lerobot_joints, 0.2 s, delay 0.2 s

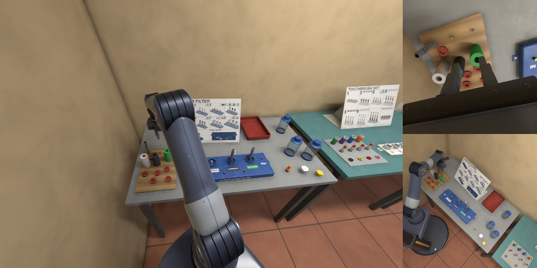R joints 11 48 59 0 73 22, 612 -105 169, -1 0 -100, -54 -84 1, 34. Torso joints 527. Base. Camera 7 101 731, 58 -46 -67, -63 -78 0
{"j1.pos": 10.8, "j2.pos": 47.9, "j3.pos": 59.2, "j4.pos": -0.1, "j5.pos": 73.3, "j6.pos": 21.8, "grip.pos": 31, "t1.pos": 526.9, "forward.pos": 0.0, "left.pos": 0.0, "turn_left.pos": 0.0}

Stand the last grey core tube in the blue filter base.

{"j1.pos": 3.8, "j2.pos": 59.8, "j3.pos": 40.4, "j4.pos": 0.1, "j5.pos": 80.1, "j6.pos": 28.6, "grip.pos": 31, "t1.pos": 526.8, "forward.pos": 0.0, "left.pos": -0.2, "turn_left.pos": 0.0}
